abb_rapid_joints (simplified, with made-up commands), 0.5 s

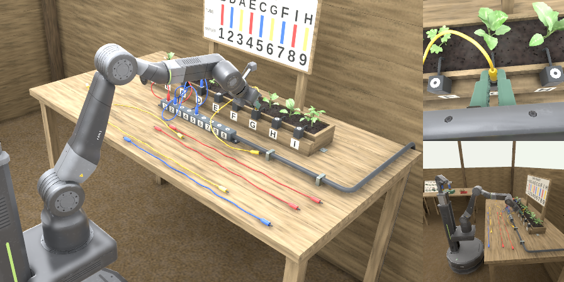R joints 12 35 58 14 42 -19, 758 -183 110, 72 1 -69, 1 -100 0, 10. Torso joints 187. Base. Camera -504 -1163 866, 63 59 -50, 70 -71 4
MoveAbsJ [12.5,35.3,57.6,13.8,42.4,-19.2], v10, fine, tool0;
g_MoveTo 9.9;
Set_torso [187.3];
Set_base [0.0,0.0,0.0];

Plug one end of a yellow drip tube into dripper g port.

MoveAbsJ [12.4,35.6,57.3,13.5,43.4,-18.8], v20, fine, tool0;
g_MoveTo 0.0;
Set_base [0.0,-0.1,0.0];
